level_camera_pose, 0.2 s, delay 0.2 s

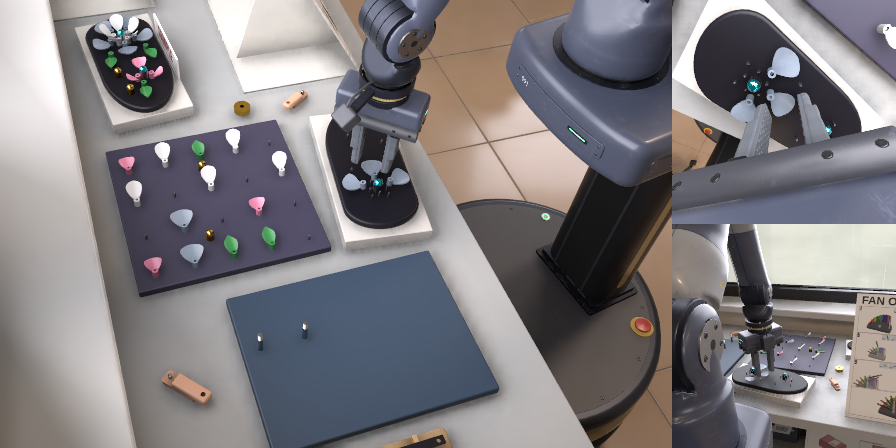R 102 757 742, -2 100 3, -94 -3 34, 32. Base. Camera 815, 5 77 63, 100 -7 0
R525689435498600503406497534032 B500500500

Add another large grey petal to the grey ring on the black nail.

R520686432499600502404498528038
